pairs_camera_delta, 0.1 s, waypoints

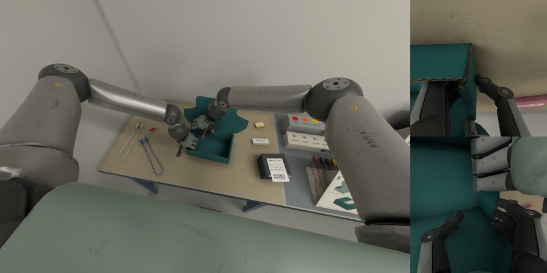R -29 -27 763, -35 37 86, -92 -32 -23, 56, tips 0 -38 145, 23 39 147, 0 36 147, -23 36 147. L -96 38 779, 7 27 96, -94 -30 15, 5, tips 0 -1 143, 23 -27 146, 0 -24 146, -23 -22 145. Base. Head 11 56. Camera 702, 0 -56 -83

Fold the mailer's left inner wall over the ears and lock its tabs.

R: position x=+10 y=+13 z=+10 rotation rx=+0.1 ry=+1.0 rz=-0.6 grip=+1 thumb thumb_x=+0 thumb_y=-1 thumb_z=+0 index index_x=+0 index_y=-11 index_z=+0 middle middle_x=+0 middle_y=+0 middle_z=-1 ring ring_x=+0 ring_y=+0 ring_z=+0 | L: position x=+0 y=+0 z=+0 rotation rx=+0.4 ry=-0.4 rz=+0.3 grip=-5 thumb thumb_x=+0 thumb_y=-15 thumb_z=-8 index index_x=+0 index_y=+12 index_z=-3 middle middle_x=+0 middle_y=+13 middle_z=-4 ring ring_x=+0 ring_y=+11 ring_z=-3 | base forward=+0 left=+0 turn_left=+0.0 | head pan=+0.2 tilt=-0.1
